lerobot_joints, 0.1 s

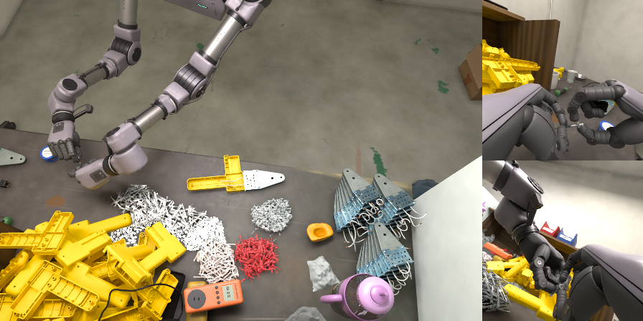R joints 27 -1 89 60 -48 -47, 688 -87 127, 55 56 -62, 53 35 77, 4, tips 16 33 108, 22 60 110, 5 43 74, -11 40 66, -27 37 60. L joints 50 -17 54 36 -64 2, 696 -77 111, -15 -72 -68, -95 30 -10, 0, tips 15 -40 108, 21 -52 110, 5 -45 64, -12 -43 57, -28 -40 52. Torso joints 343. Base. Camera 897 546 1132, -40 -15 -91, -42 91 3
{"right_j1.pos": 26.5, "right_j2.pos": -1.4, "right_j3.pos": 88.9, "right_j4.pos": 60.3, "right_j5.pos": -48.1, "right_j6.pos": -46.8, "right_grip.pos": 4, "right_thumb_x.pos": 15.7, "right_thumb_y.pos": 32.8, "right_thumb_z.pos": 108.1, "right_index_x.pos": 22.0, "right_index_y.pos": 59.8, "right_index_z.pos": 109.6, "right_middle_x.pos": 5.0, "right_middle_y.pos": 43.4, "right_middle_z.pos": 74.0, "right_ring_x.pos": -11.3, "right_ring_y.pos": 40.0, "right_ring_z.pos": 66.2, "right_little_x.pos": -27.0, "right_little_y.pos": 37.3, "right_little_z.pos": 59.9, "left_j1.pos": 49.7, "left_j2.pos": -16.8, "left_j3.pos": 54.1, "left_j4.pos": 36.3, "left_j5.pos": -64.1, "left_j6.pos": 1.9, "left_grip.pos": 0, "left_thumb_x.pos": 15.3, "left_thumb_y.pos": -39.9, "left_thumb_z.pos": 108.3, "left_index_x.pos": 21.2, "left_index_y.pos": -51.7, "left_index_z.pos": 110.0, "left_middle_x.pos": 5.0, "left_middle_y.pos": -44.9, "left_middle_z.pos": 64.4, "left_ring_x.pos": -11.7, "left_ring_y.pos": -42.7, "left_ring_z.pos": 57.0, "left_little_x.pos": -27.6, "left_little_y.pos": -39.8, "left_little_z.pos": 51.8, "t1.pos": 342.9, "forward.pos": 0.0, "left.pos": 0.0, "turn_left.pos": 0.0}

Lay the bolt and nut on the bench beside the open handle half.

{"right_j1.pos": 24.0, "right_j2.pos": -3.2, "right_j3.pos": 91.4, "right_j4.pos": 58.0, "right_j5.pos": -44.1, "right_j6.pos": -48.9, "right_grip.pos": 3, "right_thumb_x.pos": 15.7, "right_thumb_y.pos": 33.8, "right_thumb_z.pos": 108.1, "right_index_x.pos": 22.0, "right_index_y.pos": 57.8, "right_index_z.pos": 109.5, "right_middle_x.pos": 5.0, "right_middle_y.pos": 43.4, "right_middle_z.pos": 74.1, "right_ring_x.pos": -11.6, "right_ring_y.pos": 40.6, "right_ring_z.pos": 65.6, "right_little_x.pos": -27.2, "right_little_y.pos": 37.2, "right_little_z.pos": 60.0, "left_j1.pos": 49.6, "left_j2.pos": -16.8, "left_j3.pos": 54.2, "left_j4.pos": 36.3, "left_j5.pos": -64.2, "left_j6.pos": 1.9, "left_grip.pos": 0, "left_thumb_x.pos": 16.1, "left_thumb_y.pos": -43.2, "left_thumb_z.pos": 107.0, "left_index_x.pos": 21.3, "left_index_y.pos": -47.6, "left_index_z.pos": 107.2, "left_middle_x.pos": 5.0, "left_middle_y.pos": -44.9, "left_middle_z.pos": 64.3, "left_ring_x.pos": -11.6, "left_ring_y.pos": -42.8, "left_ring_z.pos": 56.9, "left_little_x.pos": -27.4, "left_little_y.pos": -39.9, "left_little_z.pos": 51.8, "t1.pos": 342.9, "forward.pos": 0.0, "left.pos": 0.0, "turn_left.pos": 0.0}
